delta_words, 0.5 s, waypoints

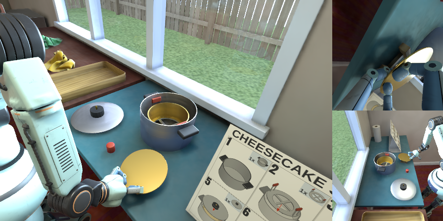R -84 622 389, 45 70 56, 43 -72 55, 20, tips 0 15 134, 17 10 108, -16 10 108. Base. Camera 646, 3 59 81, 100 -6 0

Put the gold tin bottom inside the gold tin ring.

R right 3 up 89 away 12 tipnear 5 cw 4 tipleft 6 open 4t500505495i500500501m500500500 B500500500
